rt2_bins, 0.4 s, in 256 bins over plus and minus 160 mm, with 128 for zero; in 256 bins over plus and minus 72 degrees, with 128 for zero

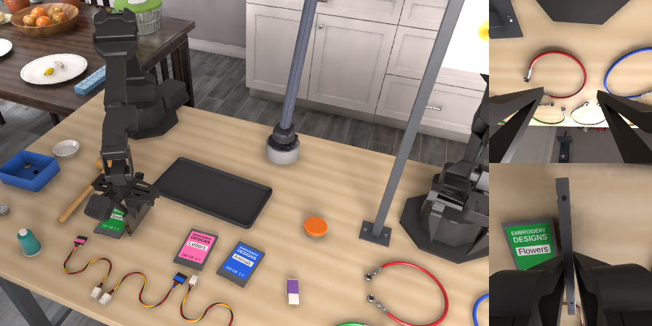R 428 -197 839, -1 0 -100, -17 99 0, 6. L 227 467 923, 35 -3 -94, 0 100 -3, 66. Camera 852 340 1561, -66 -36 -66, -48 88 0

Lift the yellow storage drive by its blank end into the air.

0 128 130 145 128 129 125 249 135 114 132 122 131 123 50
